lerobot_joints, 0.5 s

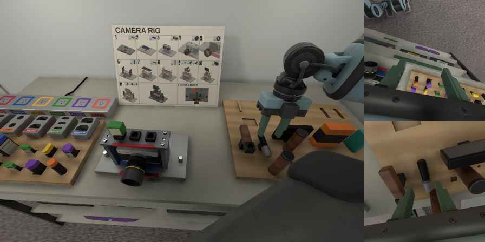R joints 129 88 -96 123 -77 96 67, 346 -407 101, -18 11 -98, -51 -86 -1, 42. L joints 155 62 -93 125 -60 103 -139, 367 271 271, 0 0 -100, 42 91 0, 70. Torso joints 361. Base. Head -27 47. Camera 201 -36 463, 62 -31 -73, -45 -89 0
{"right_j1.pos": 128.6, "right_j2.pos": 87.6, "right_j3.pos": -96.2, "right_j4.pos": 122.9, "right_j5.pos": -77.1, "right_j6.pos": 96.2, "right_j7.pos": 66.5, "right_grip.pos": 38, "left_j1.pos": 155.0, "left_j2.pos": 61.9, "left_j3.pos": -92.9, "left_j4.pos": 124.9, "left_j5.pos": -60.2, "left_j6.pos": 103.0, "left_j7.pos": -139.0, "left_grip.pos": 63, "t1.pos": 361.4, "forward.pos": 0.0, "left.pos": 0.0, "turn_left.pos": 0.0, "pan.pos": -26.6, "tilt.pos": 46.5}

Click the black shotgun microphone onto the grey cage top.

{"right_j1.pos": 126.0, "right_j2.pos": 87.9, "right_j3.pos": -97.5, "right_j4.pos": 122.8, "right_j5.pos": -79.6, "right_j6.pos": 93.4, "right_j7.pos": 65.5, "right_grip.pos": 38, "left_j1.pos": 155.0, "left_j2.pos": 61.9, "left_j3.pos": -92.9, "left_j4.pos": 125.0, "left_j5.pos": -60.2, "left_j6.pos": 103.0, "left_j7.pos": -139.0, "left_grip.pos": 63, "t1.pos": 361.4, "forward.pos": 0.2, "left.pos": 0.2, "turn_left.pos": 0.0, "pan.pos": -26.7, "tilt.pos": 46.5}
